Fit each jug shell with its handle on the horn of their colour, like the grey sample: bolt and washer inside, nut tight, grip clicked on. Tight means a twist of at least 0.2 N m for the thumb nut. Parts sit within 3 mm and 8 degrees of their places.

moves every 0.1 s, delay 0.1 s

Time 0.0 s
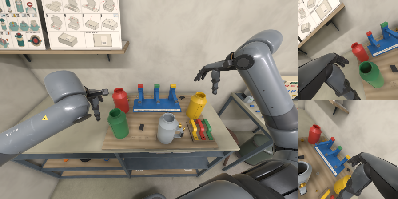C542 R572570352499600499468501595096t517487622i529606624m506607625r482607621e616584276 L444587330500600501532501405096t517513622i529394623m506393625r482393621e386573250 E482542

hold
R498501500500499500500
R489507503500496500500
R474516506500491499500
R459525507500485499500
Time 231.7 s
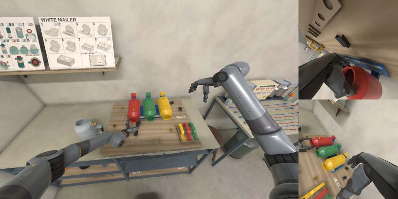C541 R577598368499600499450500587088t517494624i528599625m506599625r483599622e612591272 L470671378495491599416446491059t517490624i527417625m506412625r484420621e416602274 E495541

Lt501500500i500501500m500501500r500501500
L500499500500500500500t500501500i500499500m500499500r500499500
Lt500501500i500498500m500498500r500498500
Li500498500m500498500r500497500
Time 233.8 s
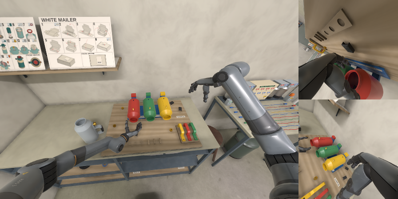C541 R577598368499600499450500587088t517494624i528599625m506599625r483599622e612591273 L470672370495491599417445491087t517505623i528402625m506401624r483401621e411604268 E495541

hold
hold
hold
L500497496
L501493492
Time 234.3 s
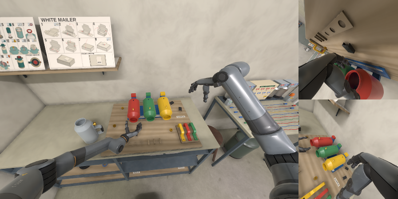C541 R577598368499600499450500587088t517494624i528599625m506599625r483599622e612591272 L470672370495490599417446490087t517505623i528402625m506401624r483401621e411604267 E495541

L501488485
L501482481
L502473480
L501464482
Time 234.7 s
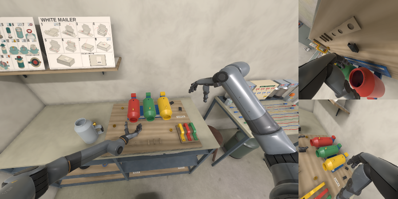C541 R577598368499600499450500587088t517494624i528599625m506599625r483599622e612591272 L471666363495491599417445491087t517505623i528402625m506401624r483401621e404605258 E495541

L501455487e486505466
L501450491e493510462
L501450494e494505473
L501453495e486488494
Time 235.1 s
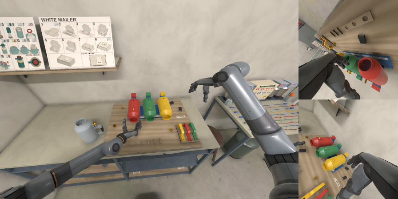C541 R577598368499600499450500587088t517494624i528599625m506599625r483599622e612591273 L471647358495491600416446491087t517505623i528402625m506401624r483401621e399607244 E495541

L501456496e478473510
L500457496e477468515
L500464496
L500474497
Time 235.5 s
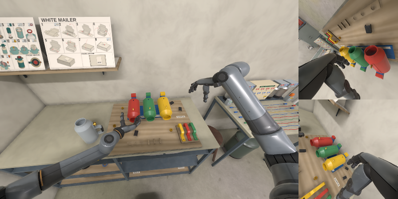C541 R577597368499600499450500587088t517494624i528599625m506599625r483599622e612591272 L471627355495491599417446491087t517505623i528402625m506401624r483401621e390594249 E495541

L501485498
L501493499
hold
hold
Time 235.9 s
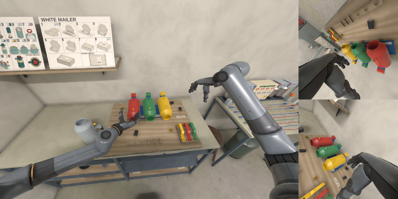C541 R577597368499600499450500587088t517494624i528599625m506599625r483599622e612591273 L471622355495491599417446491087t517505623i528402625m506401624r483401621e389592250 E495541

hold
L499500500
L496500502499499500500
L491499506498497499500
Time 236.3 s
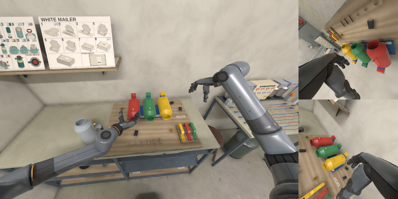C541 R577597368499600499450500587088t517494624i528599625m506599625r483599622e612591273 L471622355495491599417446490087t517505623i528402625m506401624r483401621e389591250 E495541

L485499510498494498500
L479498514497492497500e500499500
L473498517495490496500e499498500
L466498518494488496500e499496501
